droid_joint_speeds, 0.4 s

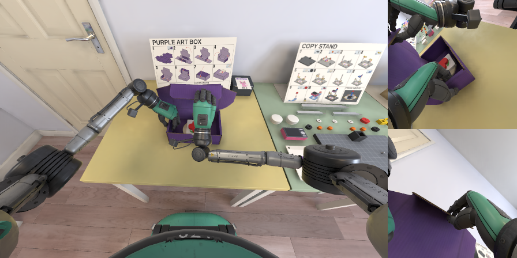R joints 57 25 -94 94 -76 -91 110, 548 -21 964, 100 -5 -2, 2 -1 100, 0, tips 15 38 124, 21 53 126, 4 54 125, -13 52 122, -27 49 109. L joints 51 28 -42 75 81 -84 -72, 519 107 800, 0 -1 -100, 15 99 -1, 5, tips 15 -34 124, 21 -54 126, 4 -54 125, -12 -52 122, -28 -51 109. Torso joints 240. Base. Head 0 45. Camera 135 0 1284, 61 0 -79, 0 -100 0

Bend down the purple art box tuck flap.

[0.01, 0.05, 0.04, 0.14, 0.11, 0.05, -0.11, 1.00, -0.002, -0.033, 0.013, 0.002, 0.024, 0.009, -0.001, 0.011, 0.005, -0.002, 0.013, 0.005, 0.000, 0.000, 0.000, 0.00, 0.00, 0.00, 0.01, 0.00, 0.00, 0.00, 1.00, -0.005, 0.037, 0.014, 0.002, -0.024, 0.008, -0.001, -0.010, 0.004, -0.002, -0.009, 0.003, -0.002, -0.003, 0.001, 0.000, 0.000, 0.000, 0.000, 0.00, 0.00]
